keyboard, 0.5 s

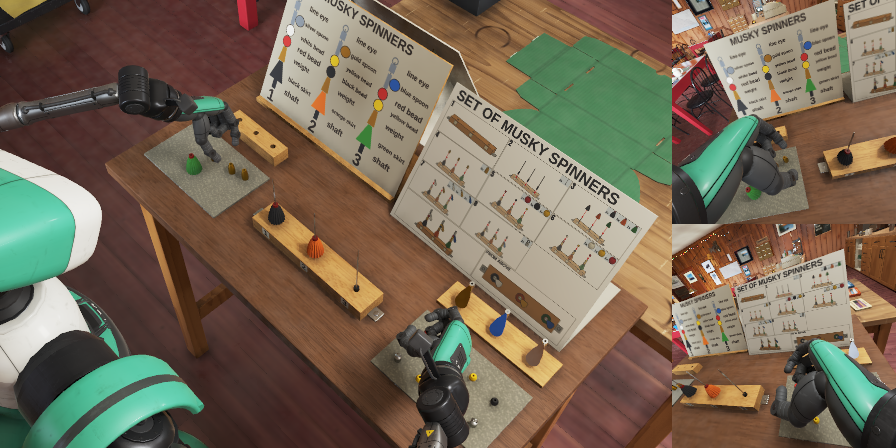R 134 1026 581, -47 58 67, 81 -1 58, 11, tips 18 28 106, 18 65 107, 6 43 74, -10 40 66, -22 39 60. L -202 1021 952, 28 94 -21, -58 0 -81, 21, tips 15 -22 124, 15 -72 126, 6 -43 74, -10 -40 66, -22 -39 60. Base. Camera 1181, 0 80 60, 100 -1 0

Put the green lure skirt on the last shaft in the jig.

R> x1 L> a75 f63 w65 q3
